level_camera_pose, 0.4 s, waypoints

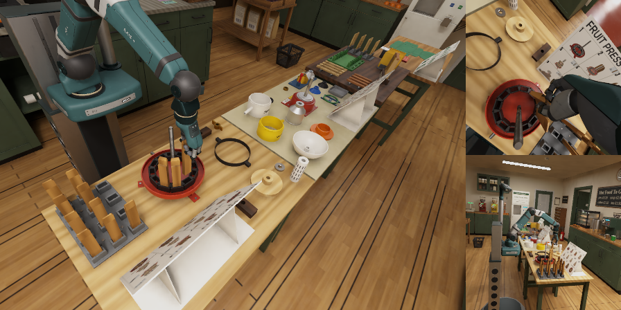R -94 552 571, -46 79 39, 61 61 -51, 0, tips 18 53 118, 23 62 91, 5 63 94. Base. Camera 1585, 10 71 70, 99 -13 0
R477638393454579539561561449000t500500500i500500500m500500500 B500500500

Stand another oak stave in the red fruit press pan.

R476644393455580540559561447000t500504498
